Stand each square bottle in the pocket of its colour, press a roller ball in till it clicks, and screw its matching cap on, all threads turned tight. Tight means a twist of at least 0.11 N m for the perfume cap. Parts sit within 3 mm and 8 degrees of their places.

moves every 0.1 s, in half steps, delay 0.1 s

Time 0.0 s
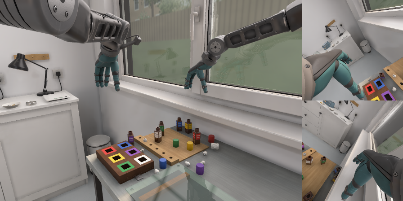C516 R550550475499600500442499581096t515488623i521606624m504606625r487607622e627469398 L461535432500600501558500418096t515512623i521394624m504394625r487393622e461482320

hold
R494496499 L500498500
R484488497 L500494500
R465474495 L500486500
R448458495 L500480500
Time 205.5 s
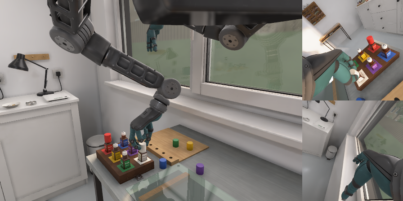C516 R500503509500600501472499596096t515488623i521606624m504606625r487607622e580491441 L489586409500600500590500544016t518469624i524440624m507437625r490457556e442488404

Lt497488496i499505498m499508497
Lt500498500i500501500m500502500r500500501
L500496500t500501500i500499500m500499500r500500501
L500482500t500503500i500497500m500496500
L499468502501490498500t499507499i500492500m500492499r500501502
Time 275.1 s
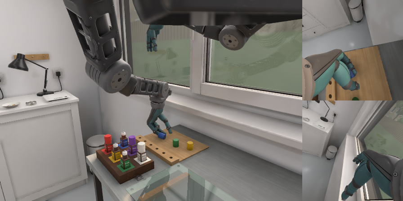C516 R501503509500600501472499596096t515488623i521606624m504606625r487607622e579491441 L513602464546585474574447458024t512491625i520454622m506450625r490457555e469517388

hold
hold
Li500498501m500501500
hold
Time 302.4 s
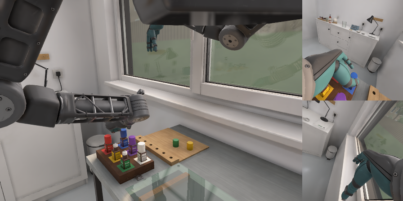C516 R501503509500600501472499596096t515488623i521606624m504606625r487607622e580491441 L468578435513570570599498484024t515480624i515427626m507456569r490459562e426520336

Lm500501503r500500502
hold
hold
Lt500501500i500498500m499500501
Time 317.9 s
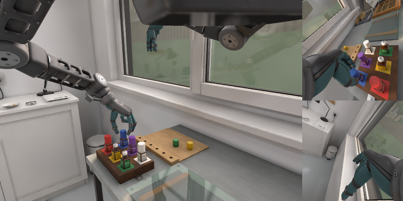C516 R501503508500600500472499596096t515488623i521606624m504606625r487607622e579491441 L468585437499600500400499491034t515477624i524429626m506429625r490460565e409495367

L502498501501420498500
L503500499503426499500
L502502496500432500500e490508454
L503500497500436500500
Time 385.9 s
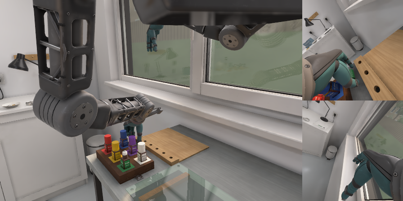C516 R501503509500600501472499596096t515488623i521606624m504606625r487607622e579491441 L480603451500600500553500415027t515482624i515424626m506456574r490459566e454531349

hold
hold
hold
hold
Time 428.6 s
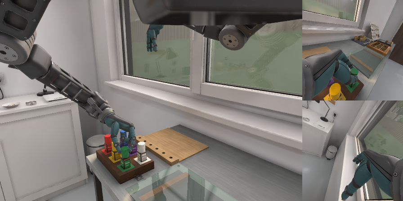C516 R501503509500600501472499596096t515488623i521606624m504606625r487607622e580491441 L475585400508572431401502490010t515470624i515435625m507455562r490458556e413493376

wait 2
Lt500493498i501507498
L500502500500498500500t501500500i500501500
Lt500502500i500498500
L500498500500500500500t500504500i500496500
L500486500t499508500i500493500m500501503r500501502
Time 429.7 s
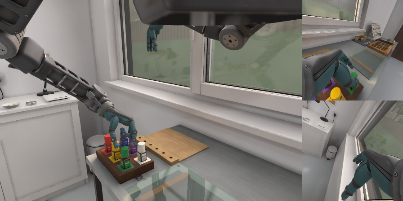C516 R501503509500600501472499596096t515488623i521606624m504606625r487607622e580491441 L475578400508578438401500488023t515479624i515427625m507456568r490459562e409489373

L503462484570486529500e438418418
L506480485567488527500e458440431
L509494489554492522500m500500502
L507506494541494516500
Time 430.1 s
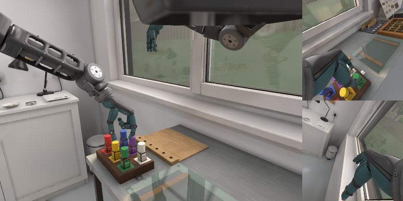C516 R500503509500600500472499596096t515488623i521606624m504606625r487607622e580491441 L475572398494598483403490476023t515480624i515427625m506456573r490460566e396473356

L504512495527496512500
L502512496516498507500
L501508498
hold
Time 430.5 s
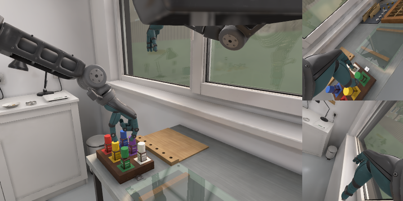C516 R501503509500600501472499596096t515488623i521606624m504606625r487607622e579491441 L475574398489599496405489472023t515480624i515427625m506456574r490460566e395473353

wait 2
Li500499500
L500500500502500501500t500506501i501492502m500500508
Lt500517502i502483502m499490530
L500500500t500527500i505474500m498463547
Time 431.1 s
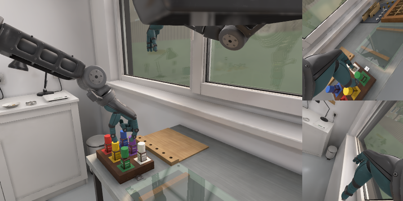C516 R501503509500600501472499596096t515488623i521606624m504606625r487607622e579491441 L475574398489599497405488473025t515481624i515425626m506457576r490460566e395474352

Lt501526497i504478498m498440540
Li506484497m501452522
Lm502469504
hold
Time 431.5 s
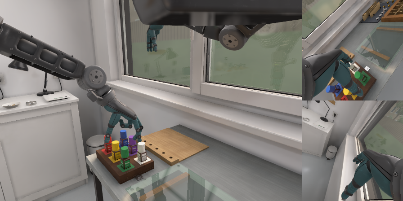C516 R501503509500600501472499596096t515488623i521606624m504606625r487607622e579491441 L475574398489599497405488472093t515509624i520397625m504405626r490460566e395474352

hold
Li501500500
hold
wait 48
L500498500500492500500t500487502i500510501m500507500
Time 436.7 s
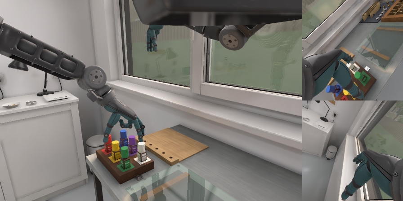C516 R501503509500600501472499596096t515488623i521606624m504606625r487607622e579491441 L475574398489599497405488472096t515512623i524394624m506394626r490460566e395474352

L499496502500480500500t500481502i500515501m500512500
L500496500500462500500i500514501
L500496500500446500500t499487500i500512500m500511500
L498500499500432500500t499489500i500512500m500511500
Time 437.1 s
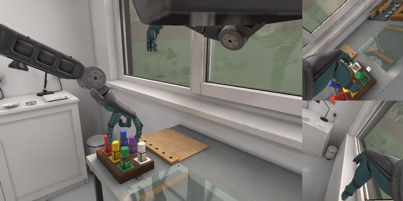C516 R501503509500600501472499596096t515488623i521606624m504606625r487607622e579491441 L475573398490599494414488450069t515493624i524411626m506406626r490460566e395475347

L498502499501424498500t500489500i500511500m500512500
L500504500503418497500t500490500i500511500m500512500
L500506500505414498500t500498500i500505500m500512500
L500510500508408497500t500498500i500505500m500506500
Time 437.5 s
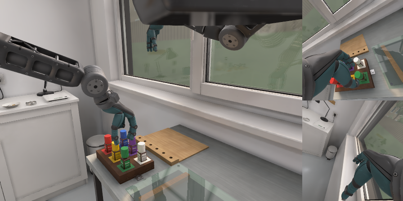C516 R501503509500600501472499596096t515488623i521606624m504606625r487607622e579491441 L475574398495599491454490412044t515482624i524424626m506422626r490460566e396482338

L500512500510404498500t500502500i500501500e525554489
L502512501511402500500t500496499i500504499m500501499e532566501
L501514503510404502500t500501500i500501500e542576510
L502516501507408503500t500495499i500503499m500504499e550582511
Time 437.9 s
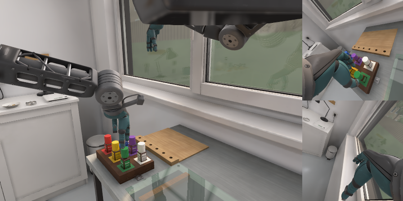C516 R501503509500600501472499596096t515488623i521606624m504606625r487607622e580491441 L475577398501600496520496402039t515481624i524427625m506425625r490460566e402494337

L501516498507416503500t500499500i500499500m501500500e553578513
L501516498505436504500t501493500i500503500m500502500r500500499
L500522500501458503500t500500501i500499501m500500501r500500501
L500524500499478502500
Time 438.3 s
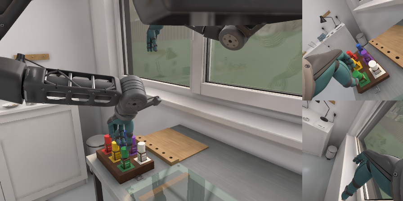C516 R501503509500600501472499596096t515488623i521606624m504606625r487607622e579491441 L475580398501600500560500420035t515477624i524428625m506427625r490460565e410505338

L500526500i500498500r500500501
L502518501t500502500
L500510500500500500500
hold
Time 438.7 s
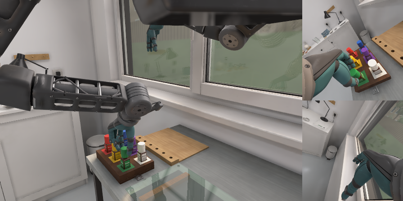C516 R501503509500600501472499596096t515488623i521606624m504606625r487607622e579491441 L475584398500600500565500424038t515480625i524427625m506427626r490460566e413509339

hold
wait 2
Le510508478
Le519516458
Le523520447
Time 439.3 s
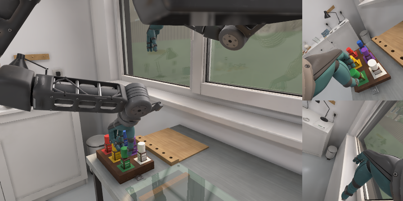C516 R500503509500600501472499596096t515488623i521606624m504606625r487607622e579491441 L475584398500600500565500424038t515480625i524427625m506427626r490460566e415511335

Le527520449
Le529518449
Le531518448
Le536518448
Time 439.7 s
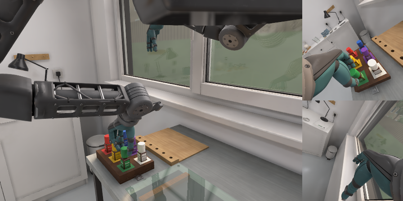C516 R501503509500600501472499596096t515488623i521606624m504606625r487607622e580491441 L475584398500600500565499424038t515480625i524427625m506427626r490460566e421514324

Le540518448
Le543516447
L502500501e547516448
Le551514448
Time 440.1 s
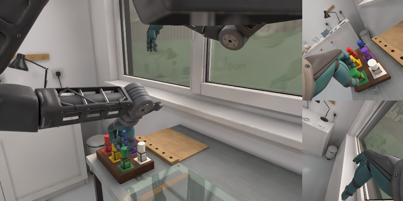C516 R501503509500600501472499596096t515488623i521606624m504606625r487607622e579491441 L475584398500600500565499424038t515480625i524427625m506427626r490460566e429518313

Le557512449
L501500498t500494500i500505500m500505500e558510451
Lt500494499m500504499e540506468
Lt502479495i499510498m500510497r500500498
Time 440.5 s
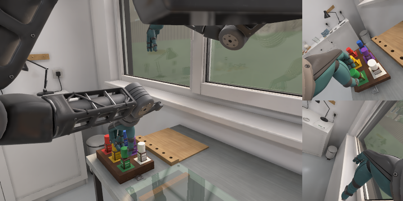C516 R501503509500600501472499596096t515488623i521606624m504606625r487607622e579491441 L475584398501600500565499424037t515479625i524428625m506428626r490460566e438520306

L501500503t500495500i500505500m500505500r500500499
Li500504501
Lt500492498i499505499m500504499
L501502498500504500500t503470487i498513495m499513494r500499498
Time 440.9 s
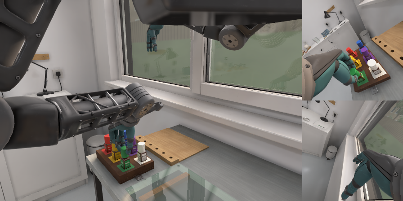C516 R501503509500600501472499596096t515488623i521606624m504606625r487607622e579491441 L476584398500600500565500424022t515471624i524435626m506434625r490460565e440520304

L500502500500522500500t507454473i497522490m499521488r500500497
L500500500500546500500t507456473i497523490m499522488
L497500501500576500500t506456473i496526489m499525488r500500497
L498500499501600498500m499525487r500500497
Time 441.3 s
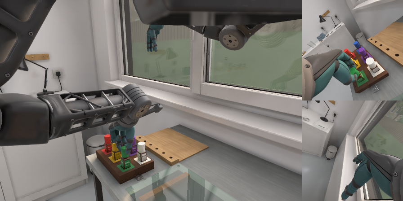C516 R501503509500600501472499596096t515488623i521606624m504606625r487607622e579491441 L476584398500600500547500412016t516466623i524435625m505435624r490460563e429514305

L498500499501612498500t506458474e369408554
L500500500499614497500t505461478i496524491m498523489r500500497
L497500501498602499500t504466483i496520493m498520491
L497500501501588498500t503470486i496518493m500517492r500499497
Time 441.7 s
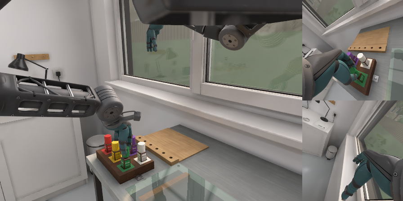C516 R500503509500600501472499596096t515488623i521606624m504606625r487607622e580491441 L476584398500600500472500404014t516466623i525436625m502436624r490460559e407497318

L498500499501578498500t501476490i496513495m505514494
L497500501498572499500t498482493i497512496m504511495
L497500501498566499500t497483494i497511497m502511496r500499499
L500500500498564499500t497484495m501510496
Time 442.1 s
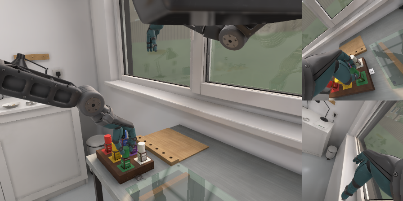C516 R500503509500600501472499596096t515488623i521606624m504606625r487607622e580491441 L475584398500600501430500428015t518466623i525436625m505435625r490459557e400490328

L500500500498566499500t498481493i497512496m501512495r499498499
L499500502500568500500t499480492i497511496e494484567
L501500503501572498500
L502500501499578497500t500476490i497512496m501514494
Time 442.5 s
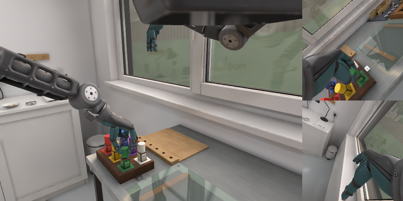C516 R501503509500600501472499596096t515488623i521606624m504606625r487607622e580491441 L475584398500600501406500467016t516467623i524437625m505435625r490457556e398485341

L503500499498592499500t501472488i497514495m501516493
L504500502500606500500t501470486i497515494m500517492
L504500502500616500500
L504500502498618499500t501471487m500517492e541522595
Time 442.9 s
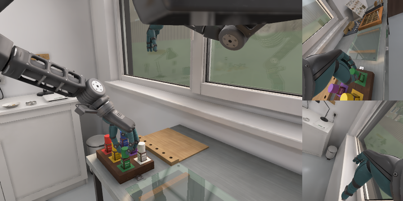C516 R500503509500600501472499596096t515488623i521606624m504606625r487607622e579491441 L475584398500600501404500529015t516467623i525437625m505435625r489457555e401488354

L502500501499616502500t501473488i496514495
L502500501499616502500
L503502499499618502500t500475489i497513495m501516492e552510586
L502502501499618502500t500476490i497513496m501515493
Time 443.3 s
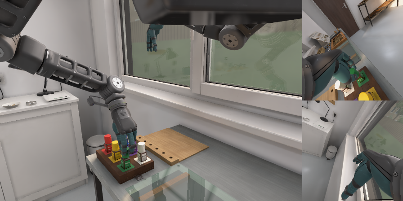C516 R500503509500600501472499596096t515488623i521606624m504606625r487607622e580491441 L475584398501600501456500590015t516466623i524437625m504435625r489457555e409491371

L502500501499616502500t499477491i497512496
L503500499499610502500
L503500499502590501500t499478491e536492547
L502500501502562501500
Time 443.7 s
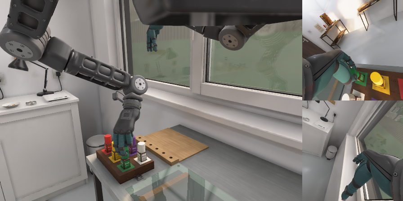C516 R501503509500600501472499596096t515488623i521606624m504606625r487607622e579491441 L475585398501600500542500591016t516467623i524437625m504435625r489457555e421491387

L502500501500532500500
hold
hold
hold
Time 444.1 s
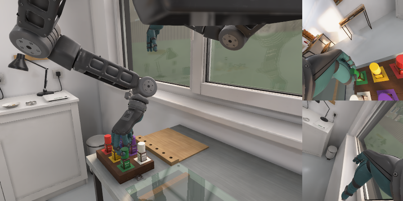C516 R501503509500600501472499596096t515488623i521606624m504606625r487607622e579491441 L475585398501600500560500580016t516467623i524437625m504435625r489457555e422491389

Lt499489496i499506498m501507497
L501500498500496500500t500501500i500499500m500499500
L501500498500470500500t500502500i500497500m500498500
L500500500500438500500t500504500i499496500m500496500
L497500501500406500500t500508500i499494500m501494500r500501503
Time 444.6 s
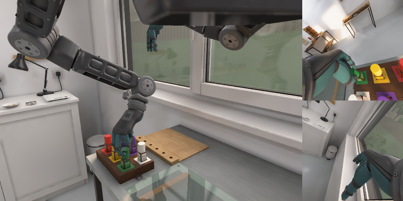C516 R501503509500600501472499596096t515488623i521606624m504606625r487607622e580491441 L475585398501600500542500591022t516470623i524434625m504432625r489457555e420492387

L497500501500386500500t500509501i500494500r501503506
L498500499500378500500t499506501i500497500m502499500r501503506e448498429
L498500499500376500500r500502506
L498500499500376500500r500500505
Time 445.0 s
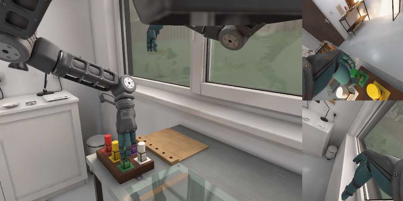C516 R501503509500600501472499596096t515488623i521606624m504606625r487607622e580491441 L475585399500600500460500592034t515478624i524429625m506429625r490460562e411492373

L497500497500376500500
L499500497501378498500r500500502e452476405
L500500500501380498500
L500500500501392498500
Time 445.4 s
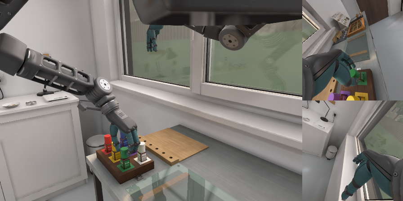C516 R501503509500600501472499596096t515488623i521606624m504606625r487607622e580491441 L475585398500600500408500539033t515478624i524429625m506429625r490460566e403490358

L501500498503404499500
L502500496502414501500
L503498499503424499500e496500439
L504498500501434498500e506516433
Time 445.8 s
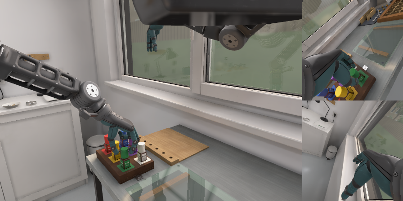C516 R501503509500600501472499596096t515488623i521606624m504606625r487607622e579491441 L475585398500600500404500473033t515478624i524429625m506429625r490460566e398485344

L503500497501436498500e512522429
L502500496500436500500
L501500498500434500500
L502500501500432500500
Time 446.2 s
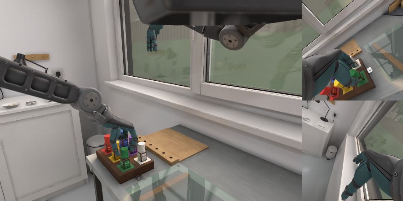C516 R500503509500600501472499596096t515488623i521606624m504606625r487607622e580491441 L475584398501600500430500429033t515478624i524429625m506429625r490460566e401490328

L502502501500428500500
L503502499499416502500e565562417
L503502499501402503500
L503502499501388503500
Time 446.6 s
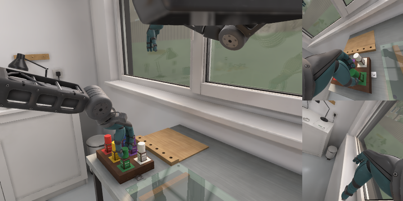C516 R500503509500600501472499596096t515488623i521606624m504606625r487607622e580491441 L475584398501600499472500404033t515478624i524429625m506429625r490460566e408498316

L500502500501380503500
L500500500499386502500e653584449
L503500499499408502500
L502500501499438502500
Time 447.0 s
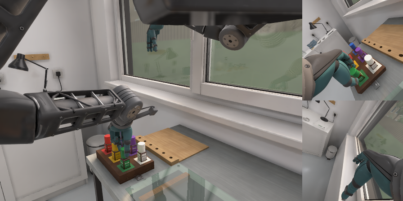C516 R501503509500600500472500596096t515488623i521606624m504606625r487607622e580491441 L475585398501600500554499416033t515478624i524429625m506429625r490460566e441518299

hold
L504500502500492500500
L502500501
hold
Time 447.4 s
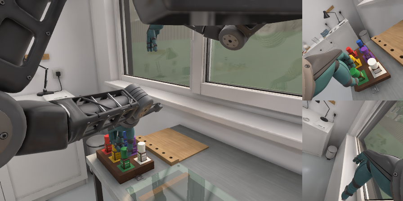C516 R500503509500600501472499596096t515488623i521606624m504606625r487607622e579491441 L475585398501600500565499424033t515478624i524429625m506429625r490460566e447520299

hold
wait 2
L501500503t500495500i500504500m500505500
L500500504
Lt500495500i500504500m500505500
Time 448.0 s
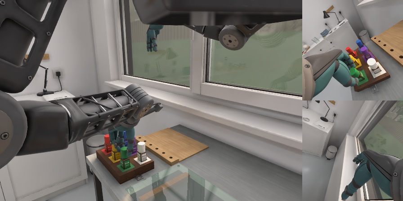C516 R501503509500600501472499596096t515488623i521606624m504606625r487607622e579491441 L475585398501600500565499424029t515475624i524431625m506432625r490460566e447521300

L500500500502504501500t500496500i500504500m500505500
L500500500502524501500t500496500i500504500
L500500500500550500500t500499500i500502500m500501500
L497500501500580500500t501484495i499506498m500508497r500500499e384448521
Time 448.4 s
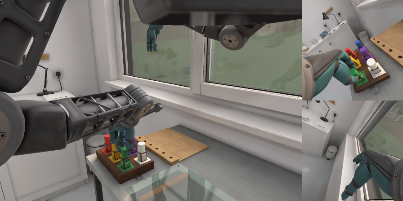C516 R501503509500600501472499596096t515488623i521606624m504606625r487607622e580491441 L476585398500600500556500417021t515472625i524436625m506436626r490460566e440518300

L497500501500600500500t503468486i498514495m499515492r500500497
L497500501500612500500t504464483i498516494m499517491
L499498502501612498500t504463481i497518493m499519490r500500497
L497498501499600497500t504460478i497521491m499521489r500500497
